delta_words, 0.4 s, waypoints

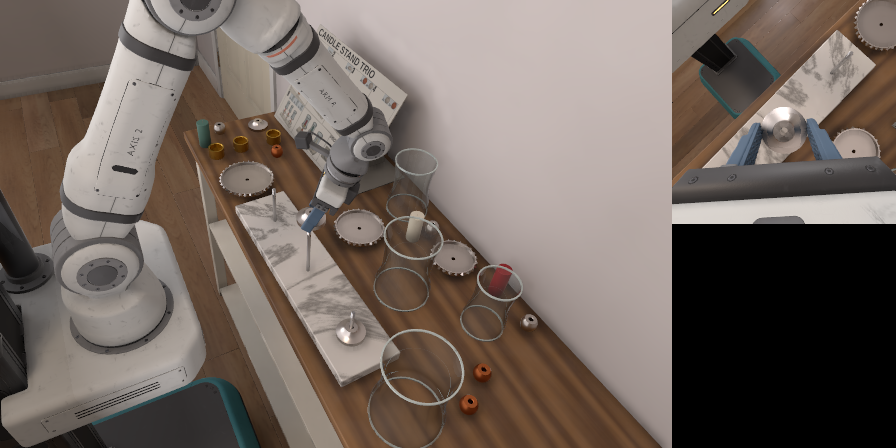R -7 678 714, -39 92 8, 20 0 98, 56. Base. Camera 865, 4 70 71, 100 -6 0

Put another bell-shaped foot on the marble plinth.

R left 4 down 79 near 6 tipaway 0 close 4
